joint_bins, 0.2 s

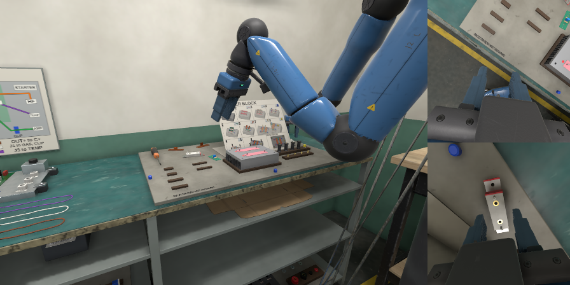R joints 65 28 64 0 -92 8, 300 -688 63, 0 0 -100, -96 -29 0, 44. L joints -20 15 125 0 -114 0, 510 59 289, 40 -14 -91, -34 -94 0, 38. Torso joints 832. Base. Camera 317 647 386, 33 -90 -28, -94 -35 -1

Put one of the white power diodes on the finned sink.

128 130 115 129 140 128 119 128 128 127 128 128 128 102 128 128 128 128
